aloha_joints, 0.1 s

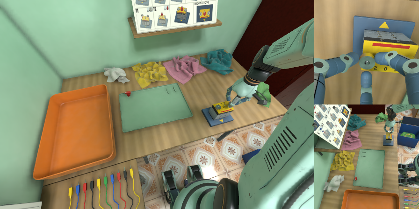R joints 35 12 112 9 48 -111, 337 -240 121, 0 1 -100, 33 95 1, 28, tips 0 -21 147, 19 11 147, -19 11 147. Torso joints 196. Base. Camera 47 197 633, 55 -10 -83, -18 -98 0
[0.612, 0.201, 1.961, 0.148, 0.837, -1.942, 0.19, 0.000, -0.021, 0.147, 0.019, 0.011, 0.147, -0.019, 0.011, 0.147, 0.196, 0.000, 0.000, 0.000]

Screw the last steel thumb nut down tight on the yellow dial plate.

[0.612, 0.201, 1.962, 0.149, 0.834, -2.421, 0.19, 0.000, -0.021, 0.147, 0.018, 0.011, 0.147, -0.019, 0.010, 0.147, 0.196, 0.000, 0.000, 0.000]
